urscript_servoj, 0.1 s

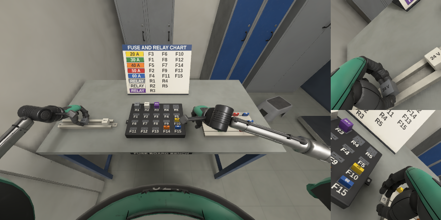R joints 37 57 -63 132 20 -78 68, 394 -144 91, 3 -3 -100, 100 4 3, 19, tips 15 29 124, 24 63 125, 6 64 125, -10 41 64, -22 40 58. L joints -12 54 8 104 49 -54 8, 437 431 44, -1 1 -100, -100 0 1, 24, tips 15 -27 124, 24 -66 125, 6 -66 125, -10 -40 64, -21 -40 58. Torso joints 362. Base. Head 0 49. Camera 90 0 555, 64 0 -77, 0 -100 0
servoj([0.6521, 0.9962, -1.1000, 2.3032, 0.3534, -1.3561, 1.1782]) # right
rq_move(205) # right
set_thumb([0.015, 0.029, 0.124]) # right
set_index([0.024, 0.063, 0.125]) # right
set_middle([0.006, 0.064, 0.125]) # right
set_ring([-0.010, 0.041, 0.064]) # right
set_little([-0.022, 0.040, 0.058]) # right
servoj([-0.2166, 0.9414, 0.1360, 1.8175, 0.8470, -0.9485, 0.1422]) # left
rq_move(192) # left
set_thumb([0.015, -0.027, 0.124]) # left
set_index([0.024, -0.066, 0.125]) # left
set_middle([0.006, -0.066, 0.125]) # left
set_ring([-0.010, -0.040, 0.064]) # left
set_little([-0.021, -0.040, 0.058]) # left
set_torso([0.362])
set_base([0.000, 0.000, 0.0000])
set_head([0.0006, 0.8516])

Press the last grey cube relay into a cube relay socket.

servoj([0.6091, 1.1839, -1.0446, 2.3240, 0.4327, -1.2087, 1.1566]) # right
set_thumb([0.015, 0.030, 0.124]) # right
set_ring([-0.010, 0.041, 0.066]) # right
set_little([-0.022, 0.040, 0.059]) # right
servoj([-0.2252, 0.9670, 0.1751, 1.8590, 0.8696, -0.9931, 0.1606]) # left
rq_move(232) # left
set_thumb([0.016, -0.039, 0.121]) # left
set_index([0.023, -0.059, 0.124]) # left
set_middle([0.006, -0.059, 0.123]) # left
set_ring([-0.010, -0.040, 0.061]) # left
set_little([-0.020, -0.040, 0.056]) # left
